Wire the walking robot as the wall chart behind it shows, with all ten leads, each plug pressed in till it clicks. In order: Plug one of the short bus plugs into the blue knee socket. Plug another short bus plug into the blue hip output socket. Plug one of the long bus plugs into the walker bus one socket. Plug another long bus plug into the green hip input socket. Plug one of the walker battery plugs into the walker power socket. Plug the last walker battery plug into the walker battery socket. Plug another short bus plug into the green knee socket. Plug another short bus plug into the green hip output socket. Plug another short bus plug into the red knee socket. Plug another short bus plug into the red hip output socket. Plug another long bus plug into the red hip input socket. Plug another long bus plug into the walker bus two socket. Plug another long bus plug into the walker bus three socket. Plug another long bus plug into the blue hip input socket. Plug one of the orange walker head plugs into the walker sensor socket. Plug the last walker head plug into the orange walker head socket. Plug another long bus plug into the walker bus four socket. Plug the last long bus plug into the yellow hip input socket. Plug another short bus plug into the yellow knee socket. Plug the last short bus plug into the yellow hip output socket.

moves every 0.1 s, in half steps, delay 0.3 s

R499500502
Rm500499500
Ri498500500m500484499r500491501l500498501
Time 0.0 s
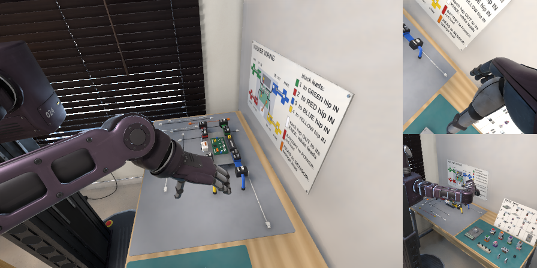C537 R493581308500600500597500526080t513490603i518589604m503590605r489590602l476588586e421532256

Ri496500500m500463488r500464495l502480506
Ri496500500m501454468r502447472l505455497
Rm502466464r502458456l506449473
Rm501486474r502482464l503470461
Rl501491470
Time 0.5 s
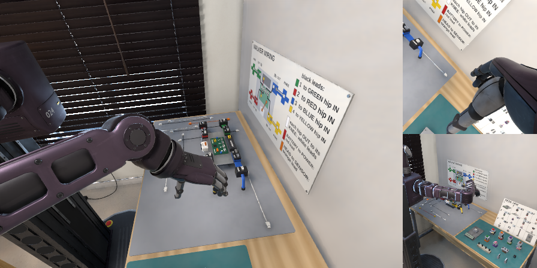C537 R493581308500600500597500526072t513490603i515589604m503560598r489563601l478574591e421532256

Rm500499495l500500489
Rm500500496r500501496l501500496
B502504505
Rr500500498 B506515518
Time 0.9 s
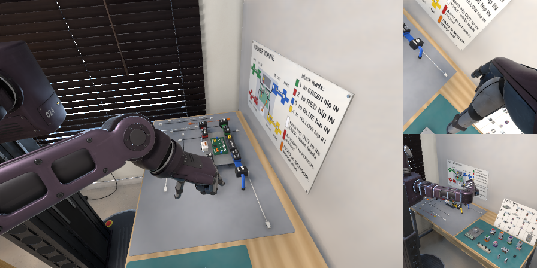C537 R493581308500600500597500526060t513489603i513588604m505537565r491533559l482532553e421532256

B512529534
B517542549
B520551560
B521556566
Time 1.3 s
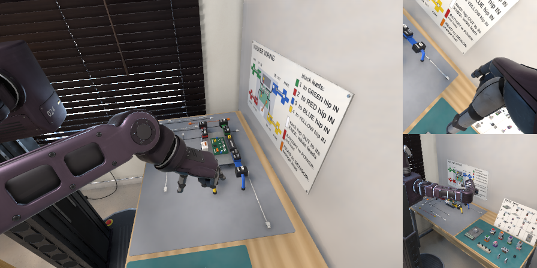C537 R495581319500600501595500530060t513489603i513588604m505537562r492533556l482532551e427532265

B520555564
B518549557
R496498493 B514538545
B509523528
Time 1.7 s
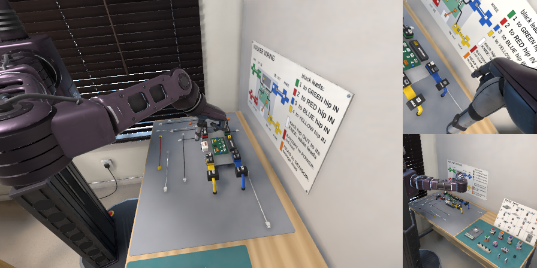C537 R502581363500600500589500545060t513489603i513588604m505537562r492533556l482532551e440532292

hold
hold
hold
hold
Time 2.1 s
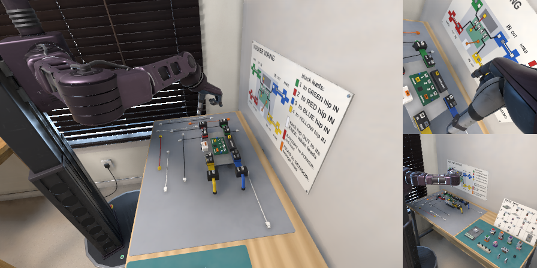C537 R501581395500600500584500555060t513489603i513588604m505537562r492533556l482532551e449532322

hold
hold
hold
hold
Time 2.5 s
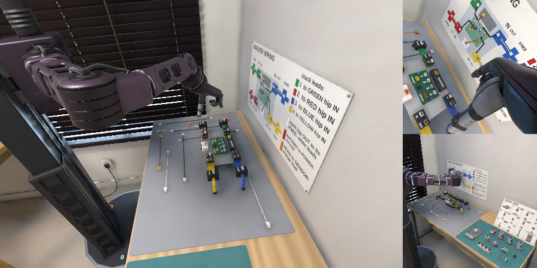C537 R501581393500600500584500555060t513489603i513588604m505537562r492533556l482532551e449532321

hold
hold
hold
R495500505502500501500
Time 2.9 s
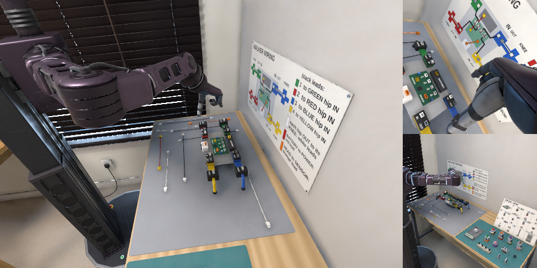C537 R501581393500600500584500555060t513489603i513588604m505537562r492533556l482532551e449532321

R488506518508502508500
R473514538518506520500
R455520564530510533500
R438524585542518549500
R422522602551526565500
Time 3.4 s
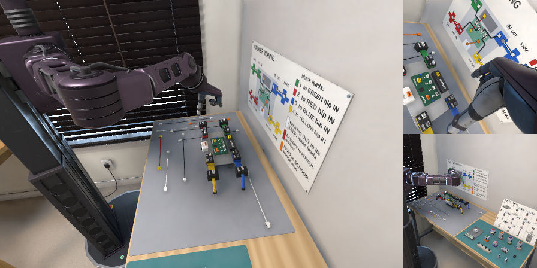C537 R500582395496600504584501554060t513489603i513588604m505537562r492533556l482532551e450532322

R411516615555534583500
R404506621556544599500
R405498623554554618500
R412492621550564634500e525540545
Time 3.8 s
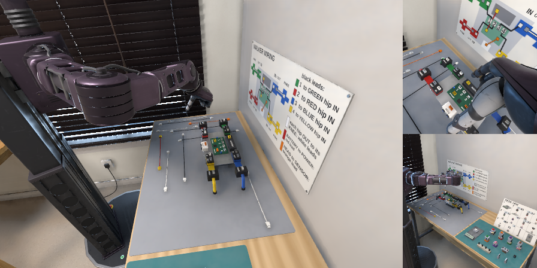C537 R488586411468590530588515546060t513489603i513588604m505537562r492533556l482532551e453534326

R431490612541570644500e524540550
R451500602529576656500
R468518589517580663500
R480542574505580666500
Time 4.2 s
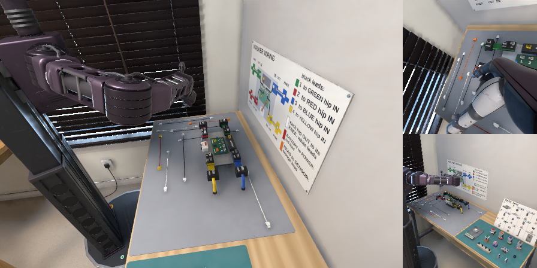C537 R467584439440520577561573529060t513489603i513588604m505537562r492533556l482532551e460542337

R484566556496580665500
R480590541489578658500
R468604527482572648500
R454610514477566637500
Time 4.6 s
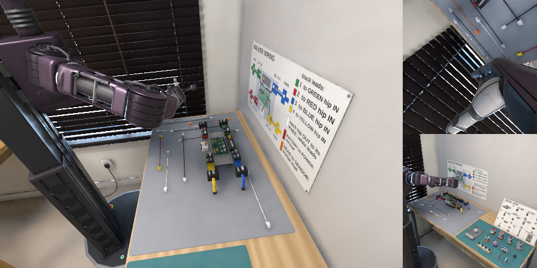C537 R463587457501472596473592527060t513489603i513588604m505537562r492533556l482532551e462555348

R445606504474560619500
R439598496472552603500
R440580491475542583500
R445562490478534564500
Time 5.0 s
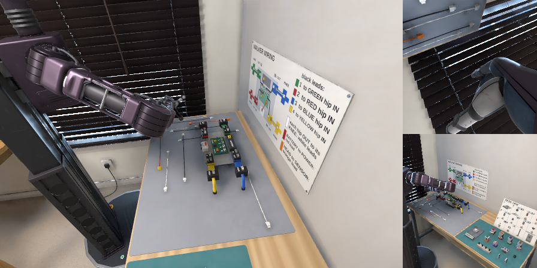C537 R459606461553510584422545544060t513489603i513588604m505537562r492533556l482532551e460564354

R459542492483524544500
R476522496490512525500
R489508499
hold
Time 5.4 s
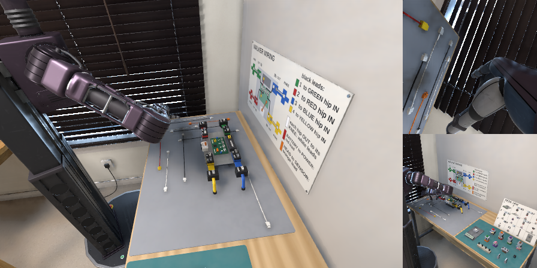C537 R447626459554561557426503567060t513489603i513588604m505537562r492533556l482532551e456574359

hold
hold
hold
R507490496501504504500t500508501i499492501
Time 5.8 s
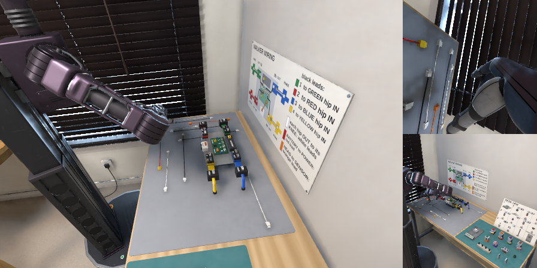C537 R445628458551567554428500569060t513489603i513588604m505537562r492533556l482532551e456574359

R515476488500508508500t500512501i499488501
R527456476502516516500t500514501i500488500
R537442469504522522500t500512500
R548432462505526528500t500512500i500492499
R551426459506526529500t500513500i500488500
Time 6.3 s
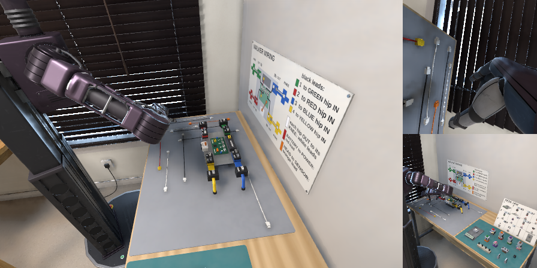C537 R448624455550570551432495573042t513501605i513575606m505537562r492533556l482532551e457571356

R553424457506528529500t500511500i500488500
R553422457506528529500t500502500i500496500l500500499
R550426455506528531500t501516496i502483496m500500499r500500498l500500498
R546432457506528531500t500503500i500497500m500500501r500501500l500501500
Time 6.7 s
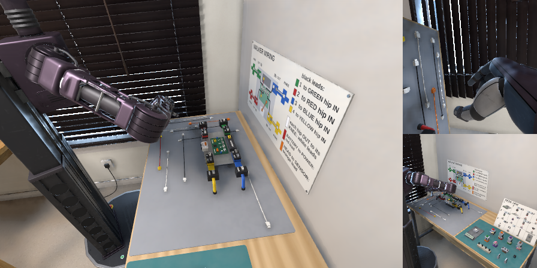C537 R458610447545577545449480584021t513516605i513563605m505537562r492533556l482532551e458560345

R536446457506528529500t500504499i500496499m500500501
R525462456506528529500t501516495i502485495m500500498r500501499l500500499
R515476457506528529500t500497501i499503501m501500500r500499500l500499500
R508484454506528529500m500500501r500499500
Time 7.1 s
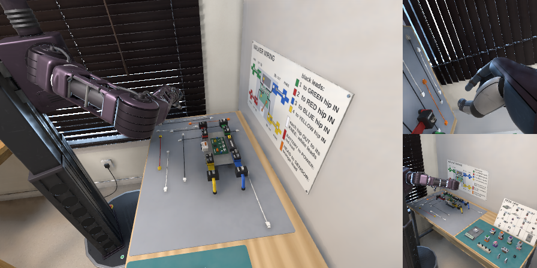C537 R467596437535585540473468591010t513523604i514556605m505537562r492534555l482533550e457549335

R507488455506528529500r500500501l500500501
R505490455506528529500
R504490453504528530500
R504492453504528530500
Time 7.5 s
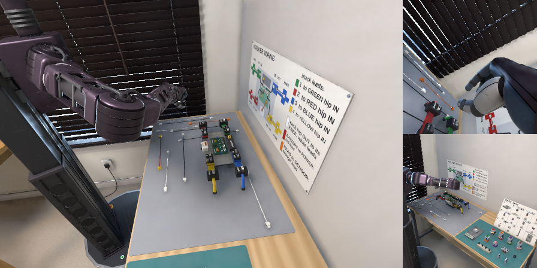C537 R470593429526589538495462592011t513522604i513556605m505537562r492533555l482532550e453546328

R503498458506528529500
R498510463506528531500
R487534476506528529500
R476558488504528530500
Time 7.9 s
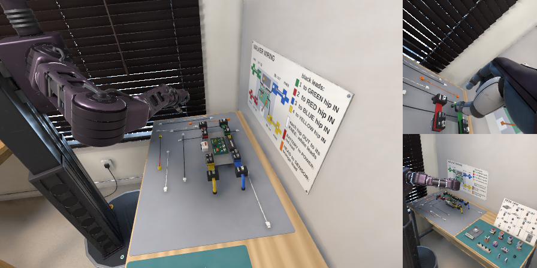C537 R471591418512592538526460588015t513520605i513558605m505537563r492534556l482533550e446541319

R468576498504528530500
R464584504506528531500
R462590504506530531500
R462590504506530529500
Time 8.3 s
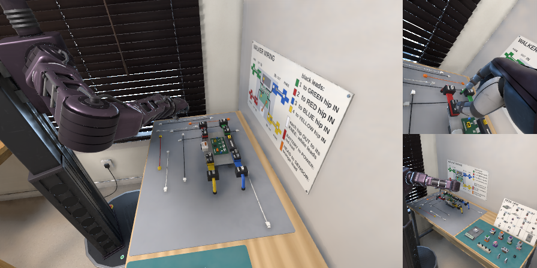C537 R467599415502592539547464581015t513520605i513558605m505537563r492534556l482533550e444542317

R462592504504528530500
R462592504504528530500e475570513
R462590504506528529500e468568513
R461590502506528529500
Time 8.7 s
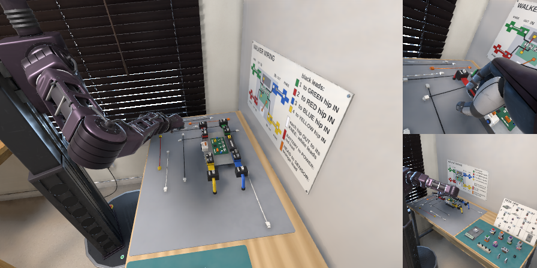C537 R458620415489589545571476566015t513520605i513558605m505537563r492534556l482533550e441559320

R462590504504528530500
R464586505503526528500
R470574510503520520500
R475562515502514514500
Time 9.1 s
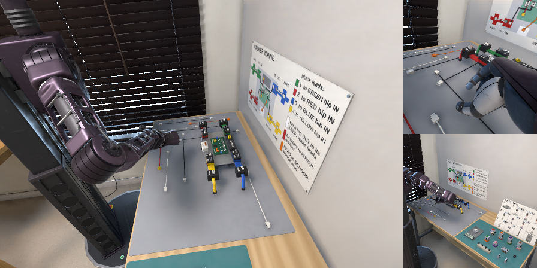C537 R452636416481584550585488552015t513520605i513558605m505537563r492534556l482533550e435569322

R484544517
R491526513
R496512507500500500500
hold
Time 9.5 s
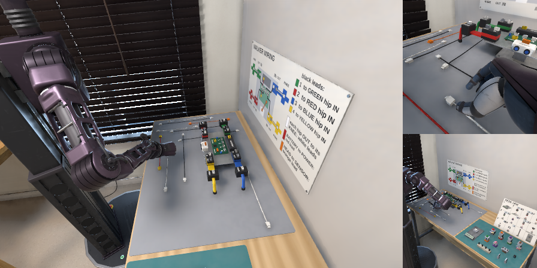C537 R445651419476580555592500540015t513520605i513558605m505537563r492534556l482533550e425583327

hold
R501498502
hold
R499500502500504500500
R496502501500510500500
R494502502502518501500
